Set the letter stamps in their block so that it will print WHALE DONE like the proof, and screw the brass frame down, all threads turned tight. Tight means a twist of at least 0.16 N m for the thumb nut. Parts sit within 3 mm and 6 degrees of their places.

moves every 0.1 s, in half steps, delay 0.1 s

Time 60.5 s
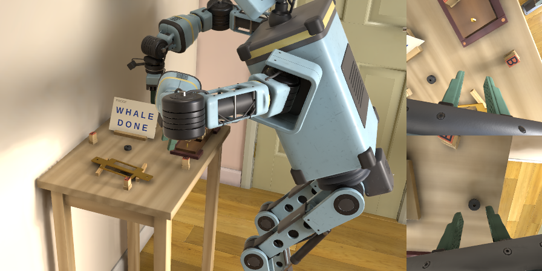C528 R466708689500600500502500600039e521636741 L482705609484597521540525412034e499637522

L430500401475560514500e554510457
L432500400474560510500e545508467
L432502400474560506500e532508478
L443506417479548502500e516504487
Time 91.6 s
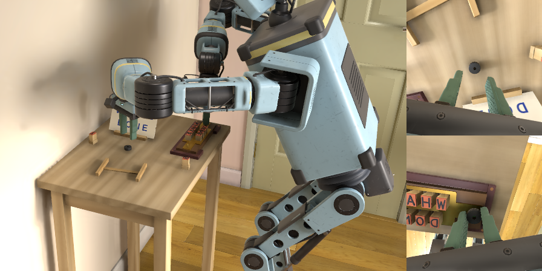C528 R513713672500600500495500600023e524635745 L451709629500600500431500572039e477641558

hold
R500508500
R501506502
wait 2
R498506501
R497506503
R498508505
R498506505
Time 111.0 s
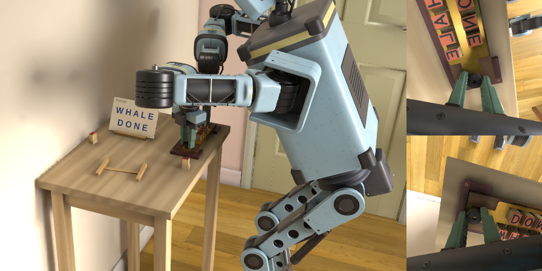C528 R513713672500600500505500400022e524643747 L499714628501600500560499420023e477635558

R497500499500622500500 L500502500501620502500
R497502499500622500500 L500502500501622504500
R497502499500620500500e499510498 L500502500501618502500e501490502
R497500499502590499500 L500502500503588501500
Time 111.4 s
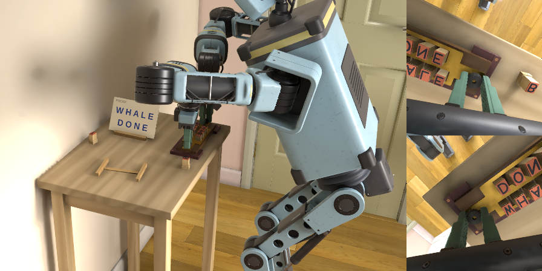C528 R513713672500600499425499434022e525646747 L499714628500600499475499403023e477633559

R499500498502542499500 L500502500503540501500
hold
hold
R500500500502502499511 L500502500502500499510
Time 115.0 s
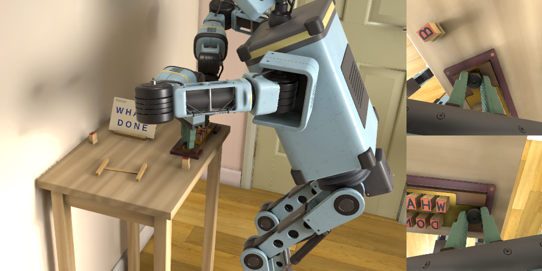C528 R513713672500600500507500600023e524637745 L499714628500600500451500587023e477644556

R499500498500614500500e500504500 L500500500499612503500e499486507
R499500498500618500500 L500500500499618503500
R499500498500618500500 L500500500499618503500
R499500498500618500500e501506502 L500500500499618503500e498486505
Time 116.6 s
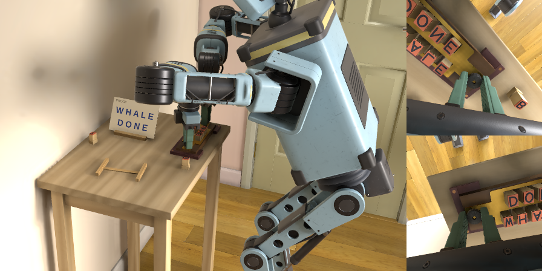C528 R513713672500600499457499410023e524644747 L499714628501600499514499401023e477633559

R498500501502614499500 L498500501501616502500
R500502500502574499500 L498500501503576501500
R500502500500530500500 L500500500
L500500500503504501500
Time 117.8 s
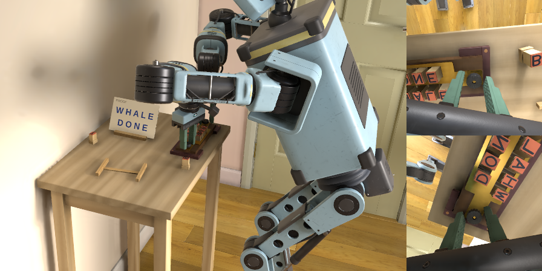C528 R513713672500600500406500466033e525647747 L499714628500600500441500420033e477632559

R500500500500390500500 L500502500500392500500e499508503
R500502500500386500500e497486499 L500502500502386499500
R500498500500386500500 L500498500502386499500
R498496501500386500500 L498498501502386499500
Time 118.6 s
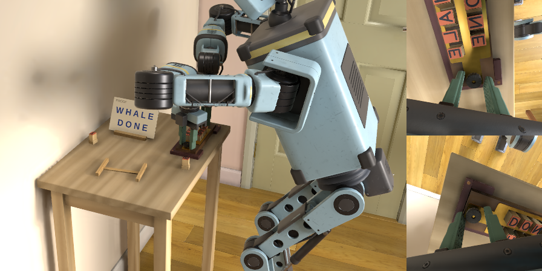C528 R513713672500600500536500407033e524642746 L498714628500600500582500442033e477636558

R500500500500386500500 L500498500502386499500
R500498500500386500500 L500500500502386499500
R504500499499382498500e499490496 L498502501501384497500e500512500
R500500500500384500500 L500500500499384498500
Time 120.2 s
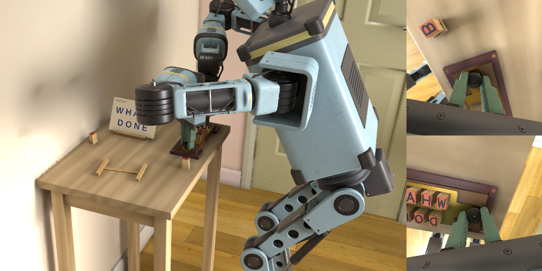C528 R513713672500600500489500599022e524637745 L498714628500600500437500578022e477645555

R499500498500588500500e500500500 L500500500498586501500e498488505
R499500498500610500500 L500500500498608501500
R499500498500614500500 L500500500498612501500e498484505
R499500498500618500500 L500500500499616503500
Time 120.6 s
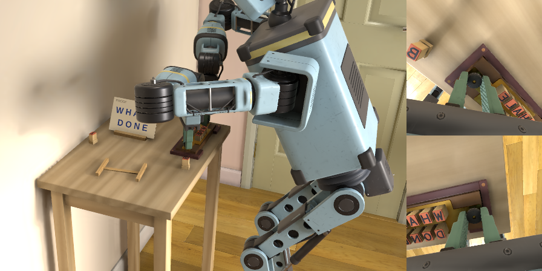C528 R513713672500600500540500591022e524637745 L498715628500600501485499599022e477643556

R499500498500622500500e501504502 L500500500499620503500e498486505
R499500498500622500500 L500500500499620503500
R500500500500622500500 L500500500499620503500e499486507
R500500500500622500500 L500500500500620504500
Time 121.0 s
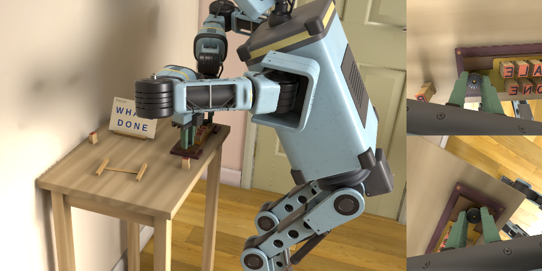C528 R513713672500600500596500527022e524639746 L498715628501600501566499575022e477640556

R500500500500622500500e501508502 L500500500500620504500e499484507
R500500500500620500500 L500500500499620503500
R500500500500618500500e501508502 L500500500499620503500
R500500500499620498500 L500502500500620504500
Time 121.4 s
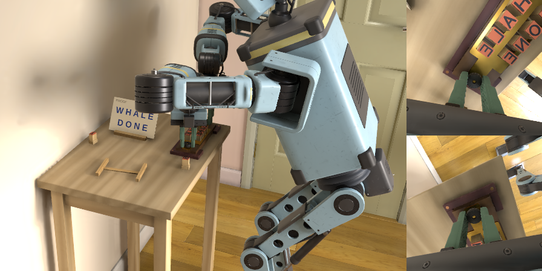C528 R513713672500600500581500442022e524641746 L498714628501600500600499495022e477638557

R499500498499620498500e500508500 L500502500500620504500e498486505
R499500498499620498500 L500502500501620502500
R499500498500620500500 L500500500501622502500e500486506
R499500498500618500500e500508500 L500500500501618502500
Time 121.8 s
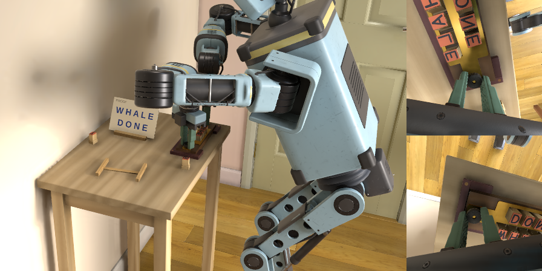C528 R513713672500600499505499400022e524643747 L499715628501600499558499419022e477635558

R499500498500620500500 L500500500501618502500
R499502498500620500500 L498500501501620502500
R499502498499620498500e501512502 L500500500501620502500e500492500
R499500498499586498500 L500500500503586501500
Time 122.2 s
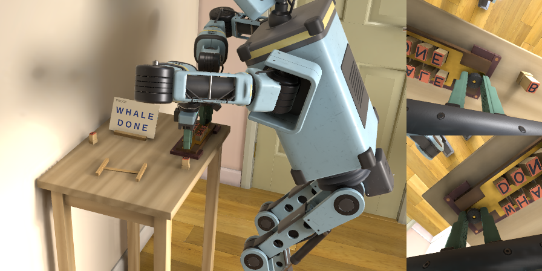C528 R513713672500600499426499433022e525646747 L499715628500600499474499403022e477633560

R499500498502538499500 L500500500503538501500
hold
hold
R500500500500500500500
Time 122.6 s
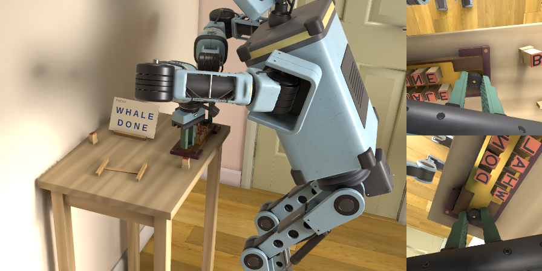C528 R513713672500600500406500466022e525646747 L499715628500600500440500420022e477632560

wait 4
R500500500500500500511 L500500500502500499511
hold
hold
hold
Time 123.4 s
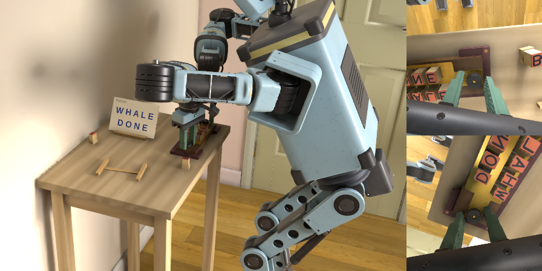C528 R513713672500600500406500466033e525646747 L499715628500600500440500420033e477632559

R500500500500476500500 L500500500500476500500
R500500500500434500500 L500500500500436500500
R501500497500404500500 L500500500500406500500e499510498
R501502497500390500500 L500502500502392499500e500504500
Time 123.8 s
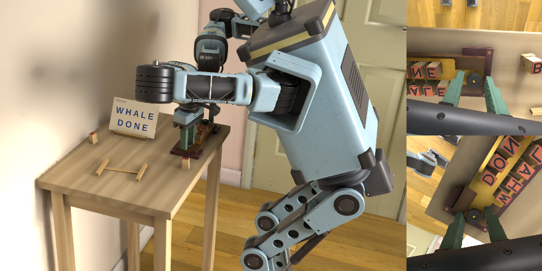C528 R513713672500600499416500446033e525646747 L498715628500600500458500409033e477633559

R500502500502388499500e497488497 L498500501502388499500
R501500502502386499500 L500500500501386497500
R498496501500386500500 L500498500502386499500
R500502500499384498500e499490498 L502502499500384500500
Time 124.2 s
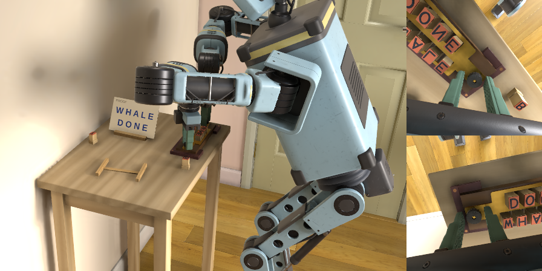C528 R513713672500600500482500402033e524644747 L498714628500600500538500407033e477634559

R500500500500384500500 L500500500500384500500
R500500500500386500500 L498500501502386499500
R500500500500384500500 L499500498502386499500e501510491
R500500500500386500500 L500500500502388499500
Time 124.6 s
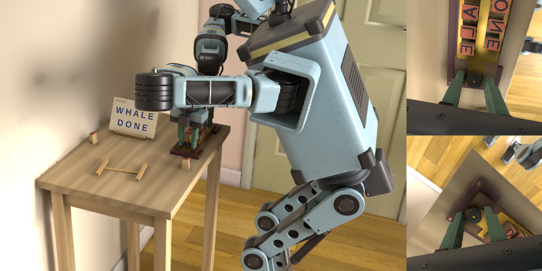C528 R513713672500600500563500422033e524642746 L498715628500600500595500469033e477638558

R500500500500388500500e499486496 L500500500501388497500e501510497
R500500500500386500500 L500500500501386497500
R500500500500384500500 L500500500499386498500e499510498
R500500500500386500500 L500502500499386498500
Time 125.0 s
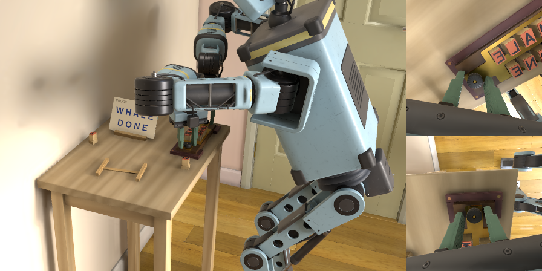C528 R513713672500600500600500496033e524640746 L498715628500600501587500550033e477640556

R500500500500386500500 L500500500500386500500e500508500
R500500500500384500500 L500500500502384499500
R500500500500386500500 L500500500502386499500e501508497
R500500500502386499500e498490494 L500500500500386500500
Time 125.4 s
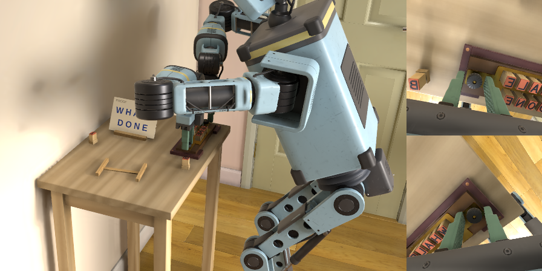C528 R513713672500600499568500573033e524639746 L498715628500600500519500598033e477642556

R500500500502386499500 L500500500500386500500
R498500501500404500480 L500500500502404499480
R500502500500446500500 L500502500501446497500
hold
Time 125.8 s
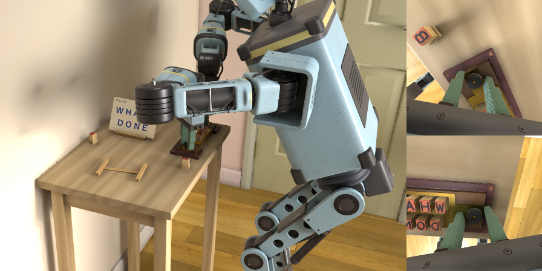C528 R513714672500600500495500600028e524637745 L498715628500600500443500582031e478644555

R500498500500498500500
R500498500500518500500 L502500499500518500500
R499498498500562500500e500498500 L502500499498562501500e497488508
R499500498500598500500 L500500500498598501500
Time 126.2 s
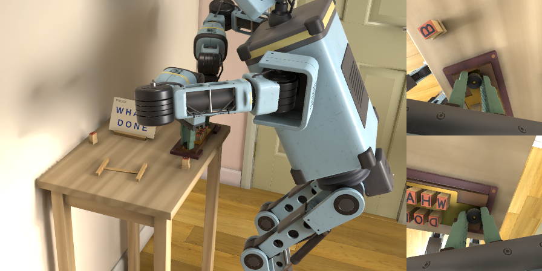C528 R513714672500600500493500600023e524638745 L498715628500600501441500581023e478645555

R500498500500616500500 L500500500498616501500
R500498500500620500500e501504502 L500500500499620503500e499484509
R499500498500618500500 L500500500499618503500
R499500498500620500500 L500500500499620503500
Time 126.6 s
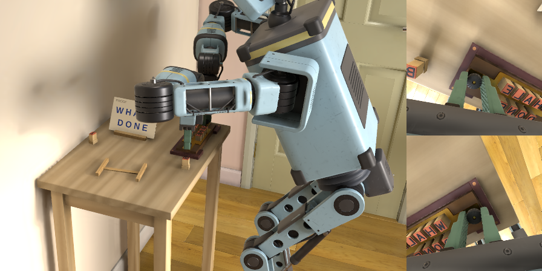C528 R513714672500600500567500575023e524639746 L498715628501600501517499599023e477642556

R499500498500620500500e501504502 L500500500499620503500e498488505
R499500498500618500500 L499500498499618503500
R499500498500618500500 L499500498499618503500e499486509
R499500498500622500500 L499500498500620504500
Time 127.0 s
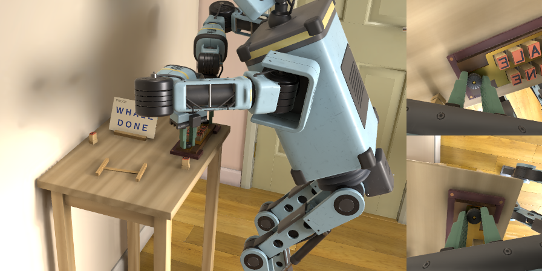C528 R513714672500600500600500496023e524640746 L499715628501600500587499549023e477640557

R499500498500622500500e501506502 L499500498500622504500e499486509
R499500498500620500500 L497500499500622504500
R497500499499620498500 L499500498500620504500e500486504
R499500498499620498500 L499500498499620503500
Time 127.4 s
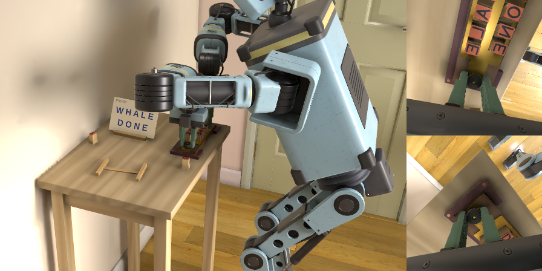C528 R513714672500600500559500419023e524642746 L499715629501600500593499462023e477637558

R499500498499620498500e501508502 L499500498501620504500e501486502
R499500498500620500500 L497500499501620504500
R500500500500620500500 L497500499501620502500
R500500500500618500500e501512502 L497500499501618502500e501488502
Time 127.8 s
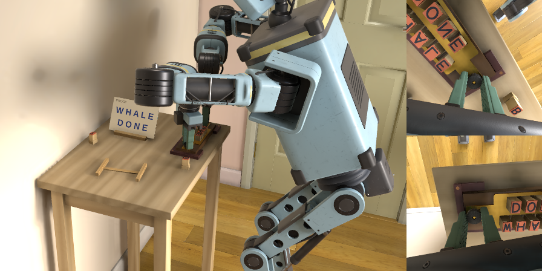C528 R513713672500600500473499404023e524644747 L499715628501600500528499404023e477634559

R500502500499618498500 L500500500501618502500
R500502500499604498500 L500500500501604502500
R500500500502562499500e499502498 L500500500503562501500e502492499
R500500500502520499500
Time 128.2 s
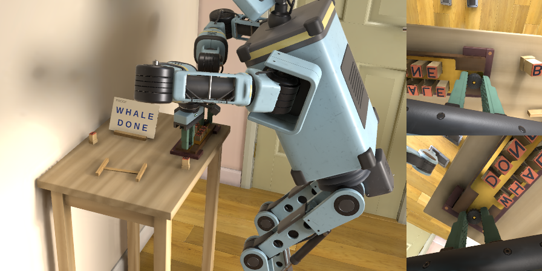C528 R513714672500600499410499456023e525647748 L499715628500600499447499415023e477633560

hold
hold
R500500500
R500500500502500499510 L500500500503500501510
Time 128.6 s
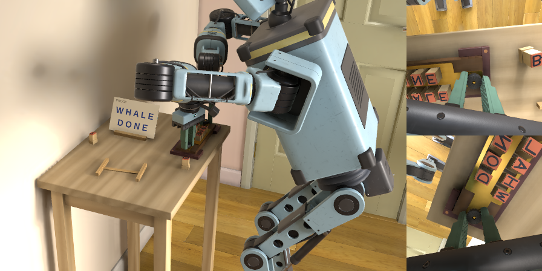C528 R513714672500600499407500464023e525647747 L499715628500600499440500420023e477632560

hold
hold
hold
R500500500500492500500 L498500501500492500500
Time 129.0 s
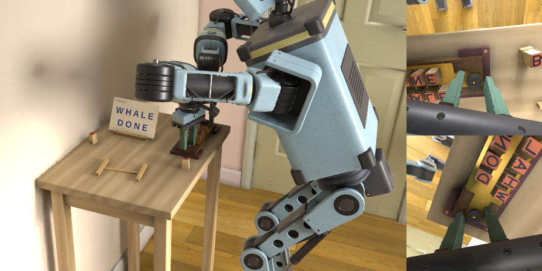C528 R513714672500600500406500465033e525647747 L499715628500600500440500420033e477632560

R500500500500452500500 L498500501500452500500
R500500500500410500500 L500500500502410499500
R502500499500390500500e497486499 L500500500502392499500e502508495
R502500499500386500500 L500500500501386497500
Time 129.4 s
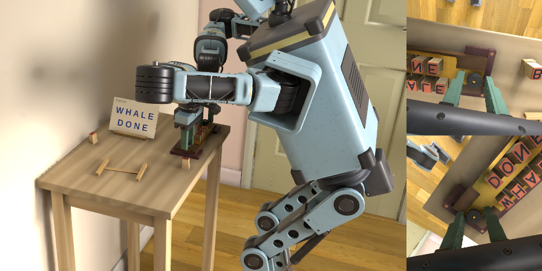C528 R513714672500600500424500435033e525646747 L498715628500600500470500405033e477633559

R500498500500386500500 L501500502501386497500
R500498500500384500500e499488498 L500500500502386499500e501508497
R500500500500386500500 L500500500500386500500
R500500500500386500500 L500500500500386500500
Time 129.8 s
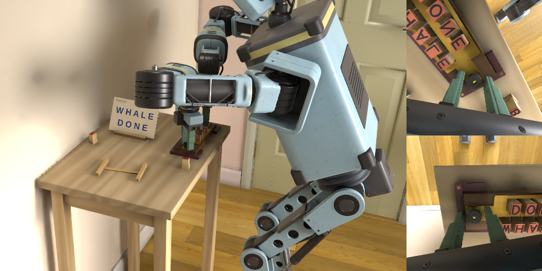C528 R513713672500600500500500400033e524643747 L498715628500600500552500415033e477635558

R498502501500386500500e499488498 L500502500502386499500e500510494
R498500501500386500500 L500500500502388499500
R500500500500386500500 L500500500501388497500e500506496
R500500500500386500500 L500500500501386497500
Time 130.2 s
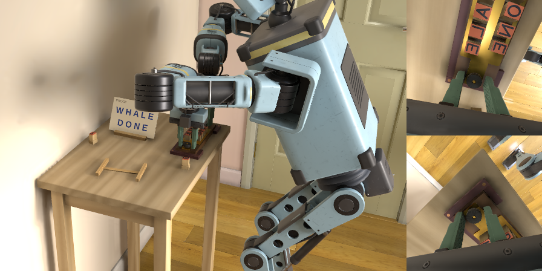C528 R513714672500600499575500434033e524641746 L498715628500600500599500483033e477638557

R506500498500384500500 L496498501500384500500
R500500500502386499500e498488494 L500500500499386498500e498510501
R500500500502384499500 L500500500501386497500
R500500500500386500500 L500500500502386499500
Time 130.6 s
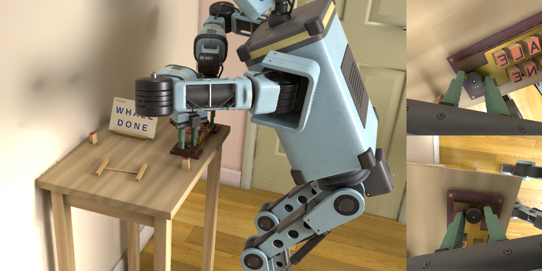C528 R513714672501600500599499513033e524640746 L498715628500600500578500563033e477640557

R500500500498384501500e500490500 L502500499500384500500e501510502
R498500501500386500500 L500500500500386500500
R500500500500386500500 L500500500502388499500e501508497
R500500500500386500500 L500502500501386497500
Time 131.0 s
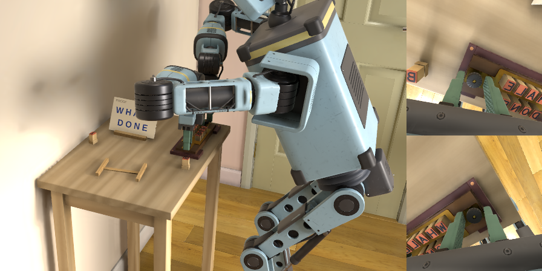C528 R513714672500600500556500583033e524638745 L498715628500600500505500600033e477642556

R500498500500394500482 L500500500501394497482
R500500500500432500500 L500500500500432500500e500504500
R500500500500476500500 L500500500500476500500
hold
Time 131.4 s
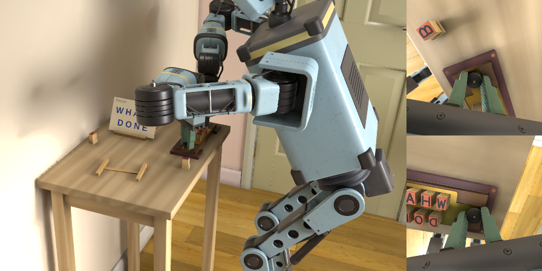C528 R513713672500600499488501599023e524637745 L498715628500600500438500579023e477645555

R500500500500508500500 L500500500500508500500
R500500500500548500492e500498500 L500500500500548500500
R500500500500590500500 L500500500498590501490
R500500500500610500500 L500500500499610503500e499490503
